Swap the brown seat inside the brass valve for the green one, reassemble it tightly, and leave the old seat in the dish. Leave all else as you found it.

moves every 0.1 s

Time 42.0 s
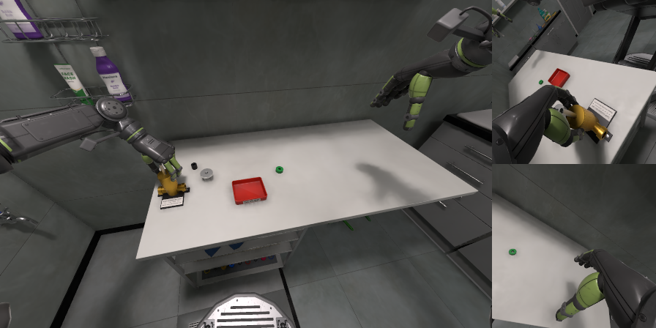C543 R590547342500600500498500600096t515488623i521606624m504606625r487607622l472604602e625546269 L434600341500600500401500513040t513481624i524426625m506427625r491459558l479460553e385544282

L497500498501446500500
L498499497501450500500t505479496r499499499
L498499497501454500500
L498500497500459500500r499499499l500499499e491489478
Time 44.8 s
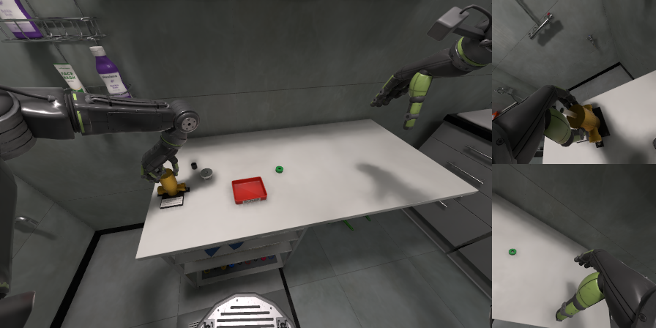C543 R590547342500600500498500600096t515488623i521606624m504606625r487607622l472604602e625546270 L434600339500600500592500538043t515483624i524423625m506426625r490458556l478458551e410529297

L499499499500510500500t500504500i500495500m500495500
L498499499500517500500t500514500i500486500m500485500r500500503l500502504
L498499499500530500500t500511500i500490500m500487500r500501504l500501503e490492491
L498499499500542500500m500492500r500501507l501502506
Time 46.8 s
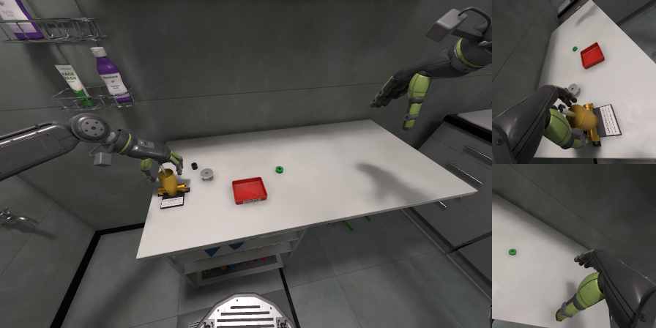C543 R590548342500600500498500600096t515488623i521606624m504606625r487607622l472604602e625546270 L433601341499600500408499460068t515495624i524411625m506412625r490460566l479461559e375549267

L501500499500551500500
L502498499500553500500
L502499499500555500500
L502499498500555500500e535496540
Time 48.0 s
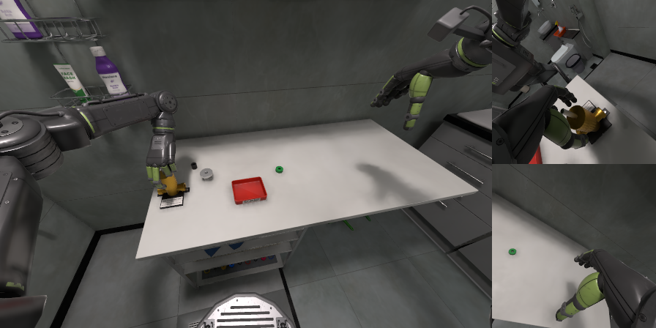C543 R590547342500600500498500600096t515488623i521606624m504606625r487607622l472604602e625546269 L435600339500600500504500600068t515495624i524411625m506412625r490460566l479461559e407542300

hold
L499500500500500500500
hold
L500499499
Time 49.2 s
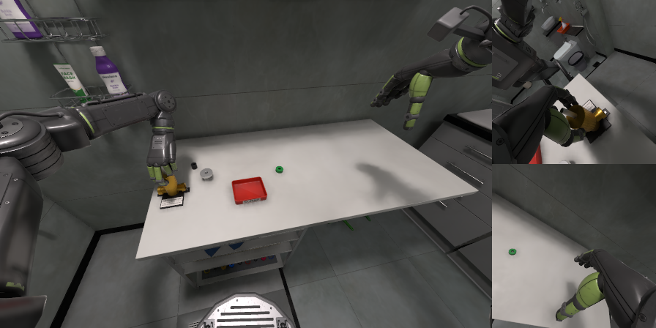C543 R590547342500600500498500600096t515488623i521606624m504606625r487607622l472604602e625546269 L435600340500600500495500600041t515482624i524425625m506427625r490460564l479461557e407543300

L499499499500478500500t502481496m500507498r500500497l501500497e492501495
L499499499501464500500t502479496i499512499m500510498r500500497l501499498
L499499499501454500500i499512498l501499498e476501484
L498499499501448499500r500500497l500500498
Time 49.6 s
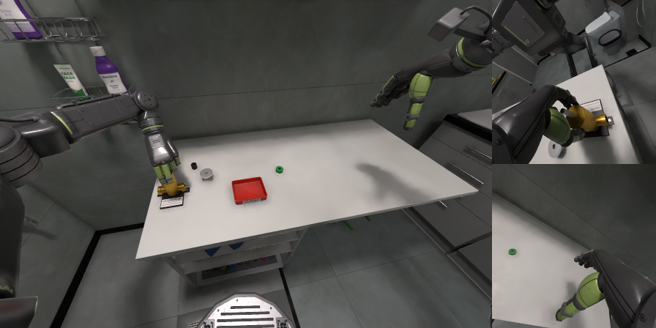C543 R590547342500600500498500600096t515488623i521606624m504606625r487607622l472604602e625546269 L435600340499600500442499582040t514482624i524427625m507428625r490460561l479460555e400543296

L498500500501446499500t504478496l500500498e465500472
L497500500500445500500t505478495i498510498r500499497l500500498
L497500499500444500500e464496460
L497500499501445500500r500499498l500499498
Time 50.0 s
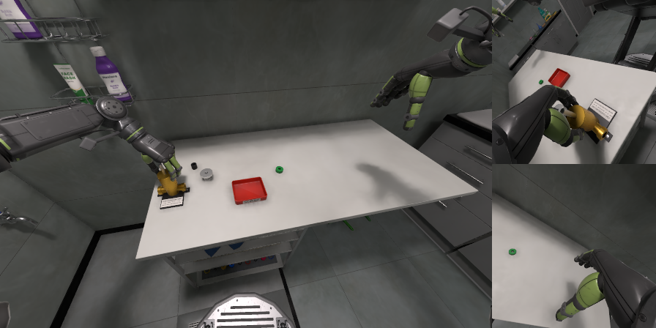C543 R590547342500600500498500600096t515488623i521606624m504606625r487607622l472604602e625546269 L434600340499600500403499523040t514482624i524426625m506428625r490459558l479460553e385543282

L497500498501447500500
L497499497501450500500i499511498r500499498e479495465
L498499497501454500500
L498500497501459500500e491488477
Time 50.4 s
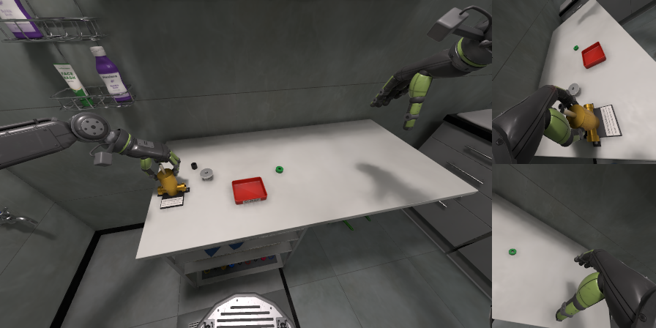C543 R590547342500600500498500600096t515488623i521606624m504606625r487607622l472604602e625546270 L434600341499600500414499450040t514481624i524425625m506427625r490458556l478459551e376540267

L499499497501463500500i498512498r499499499l500499500
L499499497500466500500e496494489
L500499496500467500500e497504495
L500499496500466500500e498507499
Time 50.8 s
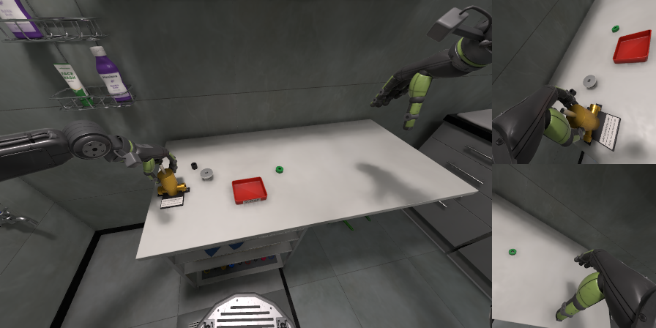C543 R590547342500600500498500600096t515488623i521606624m504606625r487607622l472604602e625546269 L433600340500600500457500410040t515481624i523425625m506427625r490457556l478458551e374538262

L500499497500465500500e500509505
L501499497500462501500e504509514
L501499497500457501500
L501499497500452500500t503480496i499514497m499511496
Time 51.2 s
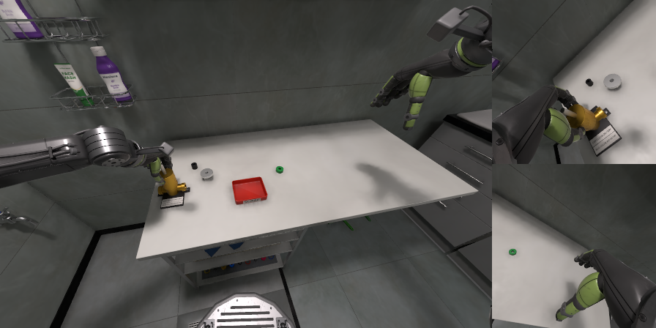C543 R590547342500600500498500600096t515488623i521606624m504606625r487607622l472604602e625546270 L433600340501600500517499401040t516481624i523425626m506427625r490457556l478458551e376541267

L501499497500449500500e528487539
L501499498500447501500
L502498498500445501500e537488542
L502498498500445501500
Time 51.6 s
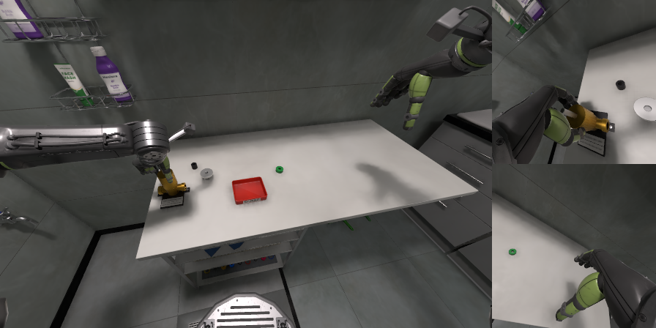C543 R590547342500600500498500600096t515488623i521606624m504606625r487607622l472604602e625546270 L433600339501600500576499435040t516481624i524425625m506428624r490457556l478458551e388536283

L502499498500445501500e539491533
L502499499500446501500t501479496i499512498m500509498e541483527
L501499499500448501500e538481520
L501498499500456501500e529489514
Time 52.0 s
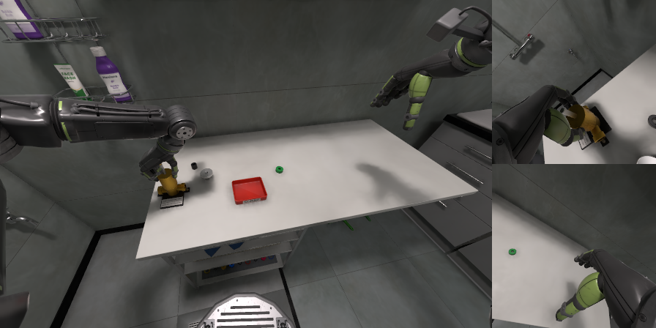C543 R590547342500600500498500600096t515488623i521606624m504606625r487607622l472604602e625546270 L434600339500600500598500519040t515481624i524425625m506427625r490457556l478458551e404530295

L500498499500468500500
L500499499500480500500
L499499499500491500500
hold
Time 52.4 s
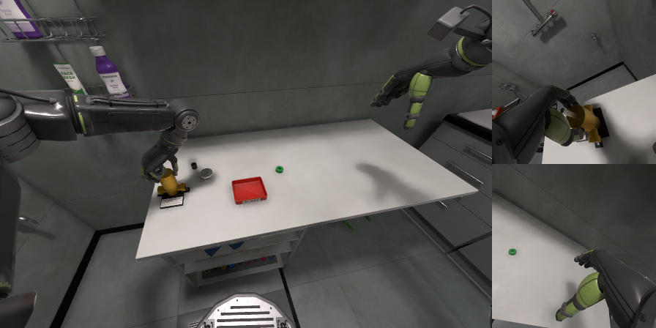C543 R590547342500600500498500600096t515488623i521606624m504606625r487607622l472604602e625546270 L434600339500600500590500543040t515481624i524425625m506427625r490457556l478458551e409530298

hold
L499499499500503500500t501487498i499507499m500506498
L499499499500505500500t500498500i500501500m500501500
L499499499500504500500t500502500i500498500m500498500
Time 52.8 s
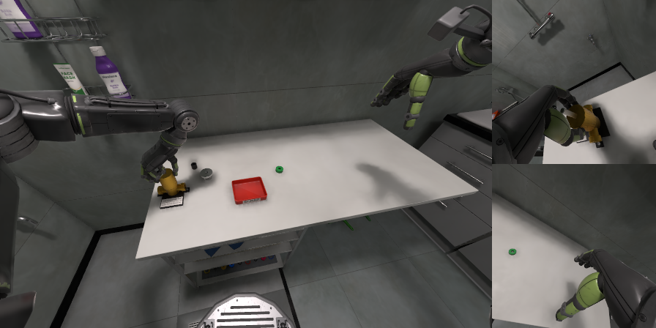C543 R590547342500600500498500600096t515488623i521606624m504606625r487607622l472604602e625546270 L434600339500600500592500540041t515482625i524425626m506427625r490457556l478458551e409530297

L499499499500504500500t500504500i500496500m500496500
L499499499500509500500t500507500i500493500m500491500r500501501l500501501
L499499499500517500500t500513500i500488500m500486500r501503503l500500503e495494495
L498499499500531500500t500509500i500491500r500502506l500501504
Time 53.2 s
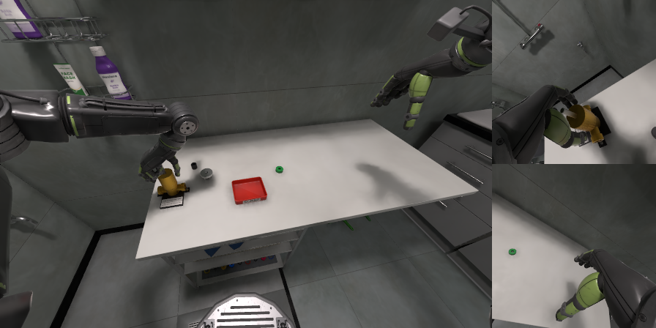C543 R590547342500600500498500600096t515488623i521606624m504606625r487607622l472604602e625546269 L434600339500600500598500520063t515493625i524414626m506415625r490460558l478458553e407529296

L498499499500543500500l501502506
L498499499500549500500r500500503e475493479
L498499499500552499500r500500502l500500502
L498499499500554499500r500500502l500500502e464501468
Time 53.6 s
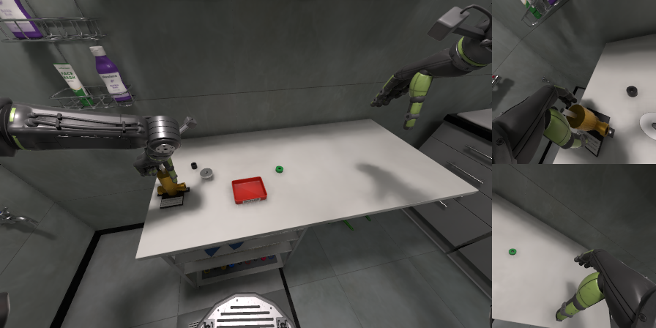C543 R590547342500600500498500600096t515488623i521606624m504606625r487607622l472604602e625546270 L433600339500600500584500446068t515495625i524412626m506411625r490460563l478460558e396527287

L499499500500555500500r500500502e459513465
L499499500500554500500r500500502l501501502
L498500500500553500500m501500500r500500502
L499500500500549500500r500500502
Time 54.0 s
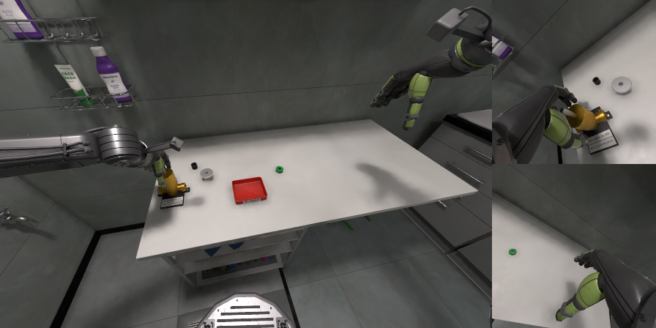C543 R590547342500600500498500600096t515488623i521606624m504606625r487607622l472604602e625546270 L433600340500600500519500402068t515495625i524412626m506411625r490460565l479461560e380534271

L499500500500545500500
L499499500500542499500
L499499500499539499500
L499499501500537500500
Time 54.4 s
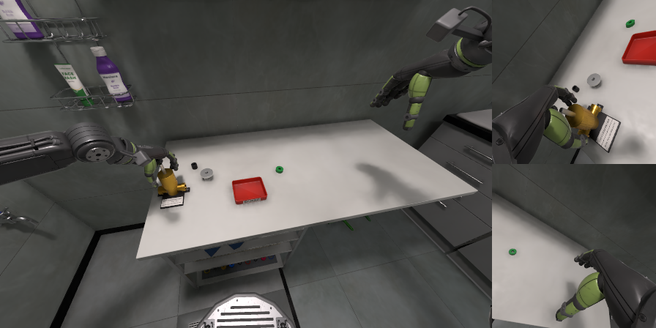C543 R590547342500600500498500600096t515488623i521606624m504606625r487607622l472604602e625546270 L433600340500600499458499409068t515495625i524412626m507411625r490460566l479461560e374540262

L500499501500536500500
L500500501500537500500e501515508
L501499501500537499500e502521512
L501500499500541500500e506524519
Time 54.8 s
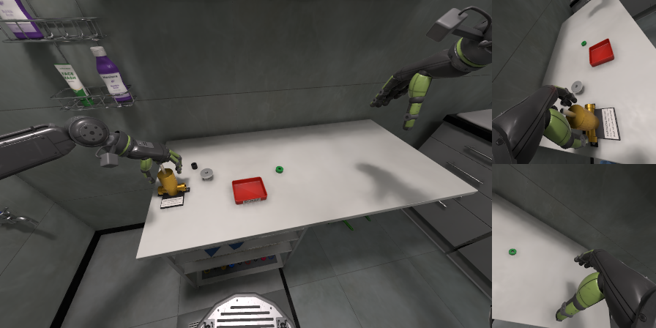C543 R590547342500600500498500600096t515488623i521606624m504606625r487607622l472604602e625546270 L434600341500600499416500445068t515495625i524412626m507411625r490460566l479461560e374546265

L501499499500548500500
L501500499500552500500
L502499500500554500500
L502499499500554500500e531502541
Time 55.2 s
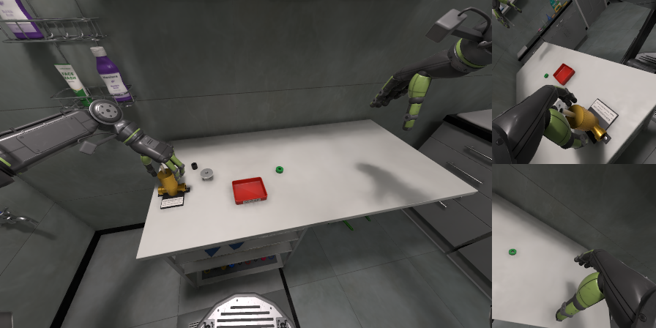C543 R590548342501600500498500600096t515488623i521606624m504606625r487607622l472604602e625546270 L434600340500600500402500521068t515495625i524412626m507411625r490460566l479461560e382552279

L501499498500555500500e535495539
L500499498500554501500
L500498498500554501500e537496532
L500498498500553501500e535491527
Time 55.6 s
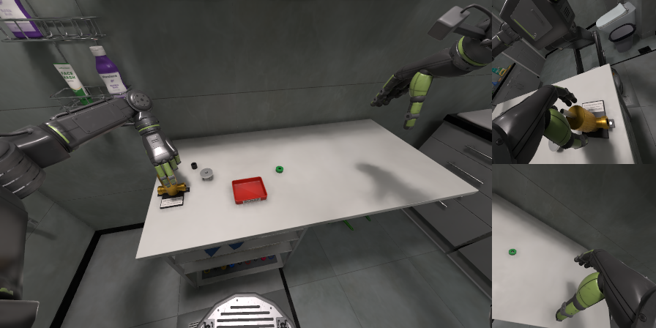C543 R590547342500600500498500600096t515488623i521606624m504606625r487607622l472604602e625546270 L435600340501600500440501580068t515495625i524412626m507411625r490460566l479461560e397550294

L500498498500551501500e531482519
L499499498500542501500e524481513
L498498499500529501500
L498499499500517501500e508494503
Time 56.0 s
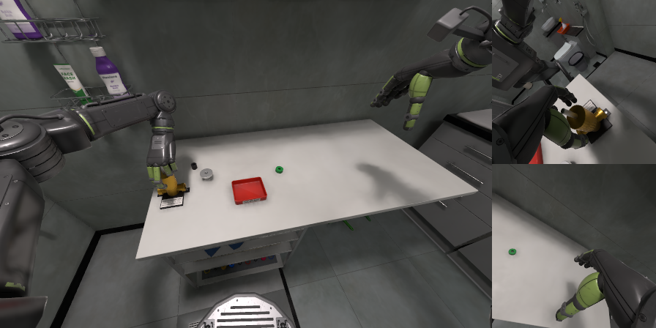C543 R590548342500600500498500600096t515488623i521606624m504606625r487607622l472604602e625546269 L435600339501600499501501600068t515495625i524412626m507411625r490460566l479461560e406544300

hold
hold
hold
L499499499501498500500t500495500i500505500m500506500
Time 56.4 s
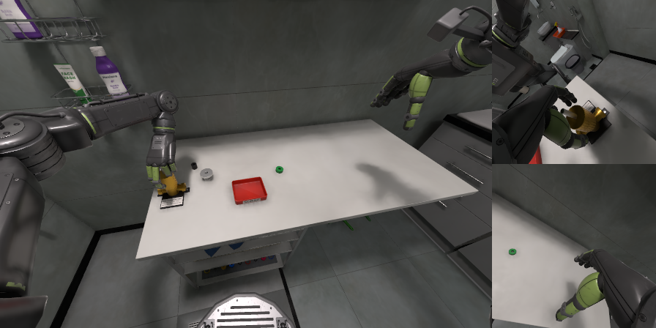C543 R590547342500600500498500600096t515488623i521606624m504606625r487607622l472604602e625546269 L435600339500600500504500600068t515495625i524412626m507412625r490460566l479461560e407543300

L499499499501495500500t500489500i500511500m500512500
L499499499500496500500t500489500i500511500m500512500
Lt500490500i500512500m500512500
Lt500490500i500511500m500511500
